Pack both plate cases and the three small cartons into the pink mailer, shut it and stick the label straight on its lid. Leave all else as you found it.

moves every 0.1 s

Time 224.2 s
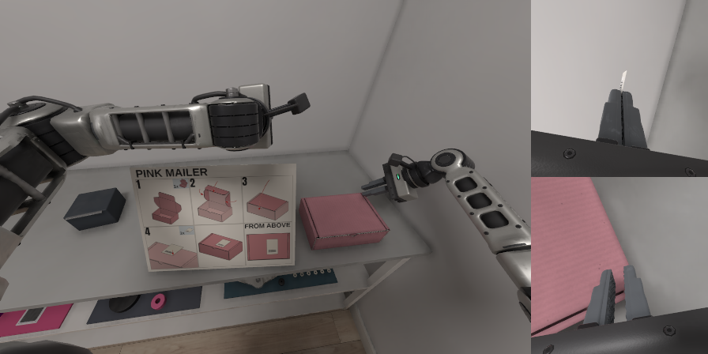C542 R582607350450579536511465593011e603574260 L506545357523532592506594466000e421533312 E510542

L550516495500502505500
L548518493500501504500
L546523491500501504500
L544524490500501504500
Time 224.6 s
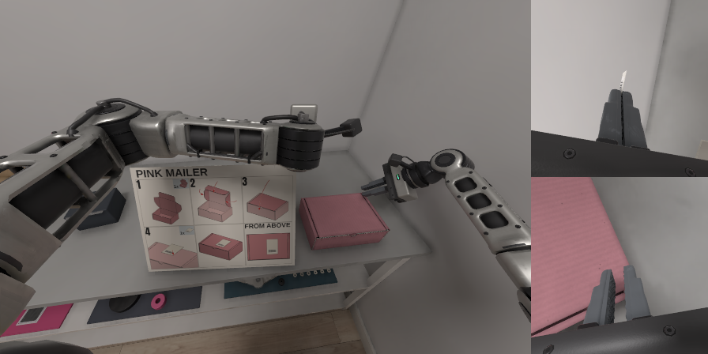C542 R582608350450579536511465593011e603574259 L527554353523534591499594466000e444537316 E510542

L542527488500500503500
L541529486500500502500
L539532485499501501500
L535535484
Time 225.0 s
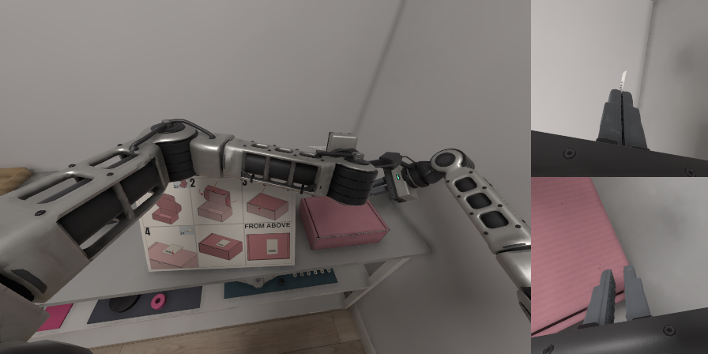C542 R582608350450579536511465593011e603574260 L546567348522535591495594465000e463544313 E510542

L533537482499502498500
L531538481499503496500e526520486
L528540480499504495500e523521485
L527541479499504495500e521523483
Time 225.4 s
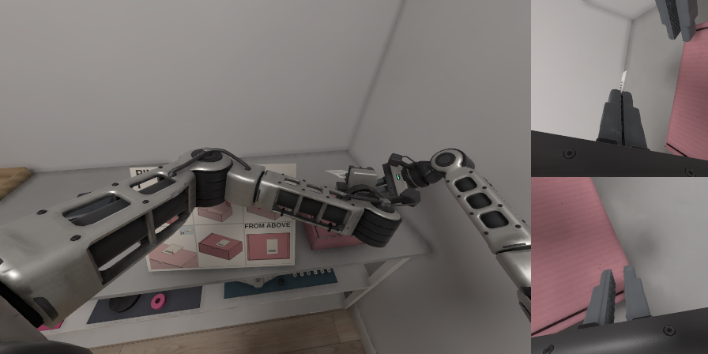C542 R582608350450579536511465593011e603574260 L559584339526535590498593464000e476553306 E510542

L526541479499505494500e518524482
L523538480499505494500e515522482
L513524488499503496500
L504508496
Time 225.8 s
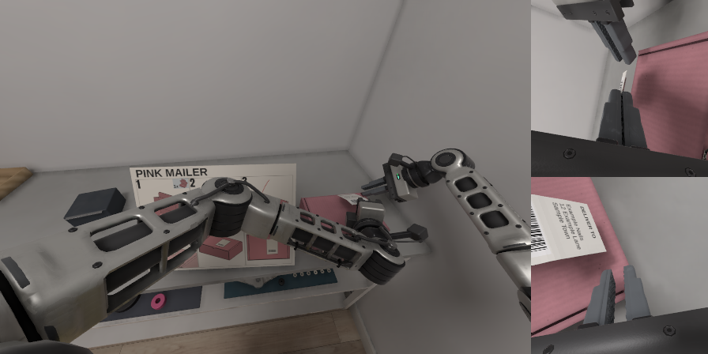C542 R582608350450579536511465593011e603574260 L569600331534534588503593463000e482562299 E510542

hold
hold
R490500499499500508500 L500513501
R480500497498500514500 L500525500500499500500
